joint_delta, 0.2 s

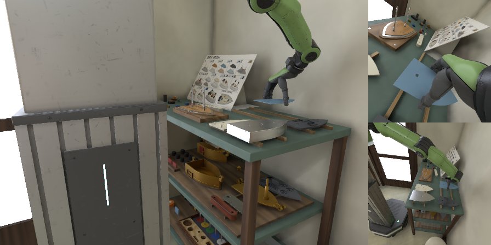R joints -53 71 36 57 69, 130 -702 879, 2 1 -100, 100 6 2, 93, tips 15 -7 124, 21 102 125, 4 100 125, -12 97 122. Torso joints 779. Base. Camera -619 24 1050, 89 -38 -26, -39 -92 -1

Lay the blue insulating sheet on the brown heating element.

R501496507487496485t500504501i500499500m500498500r500499500 T528 B500500500
